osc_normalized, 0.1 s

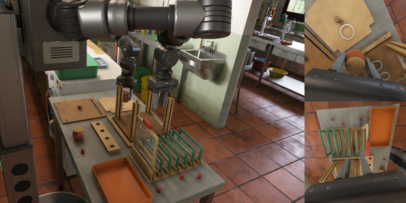R 391 -296 308, 0 0 -100, -100 -9 0, 30. L 499 152 116, -1 0 -100, 57 -82 -1, 55. Base. Camera -183 -975 762, 56 70 -45, 81 -57 12

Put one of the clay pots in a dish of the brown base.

[0.000, 0.000, 0.000, 0.000, 0.000, 0.000, 0.46, 0.023, -0.166, -0.035, 0.000, 0.000, 0.000, 0.17, 0.000, 0.000, 0.000]
